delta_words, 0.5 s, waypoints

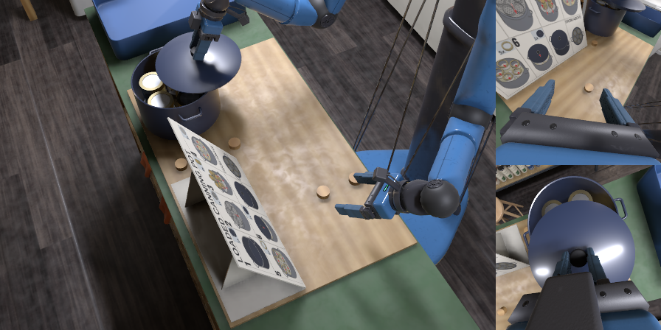R -206 1073 1129, -41 91 -11, -26 0 97, 33. L 166 1128 694, -70 57 44, 53 -1 85, 86. Base. Camera 1288, -5 82 57, 100 6 0

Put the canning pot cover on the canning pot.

R left 73 up 5 near 27 cw 1 close 33 L right 0 tipaway 0 B500499500
